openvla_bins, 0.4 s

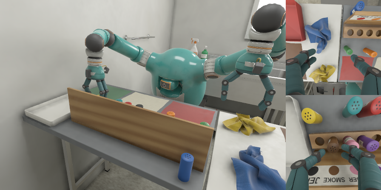R -213 13 735, -10 94 34, 89 23 -40, 41, tips 0 -29 145, 12 28 146, -12 28 146. L 314 17 522, -6 93 37, -88 -23 42, 90, tips 0 54 146, 12 -53 147, -12 -53 147. Base. Camera 425, 5 -92 -38

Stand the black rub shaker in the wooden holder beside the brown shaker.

165 116 127 133 107 116 102 128 125 128 128 131 128 128 131 128 128 128 128 128 128 128 183 128 128 128 128 128 128 128 128 128 128 128 128
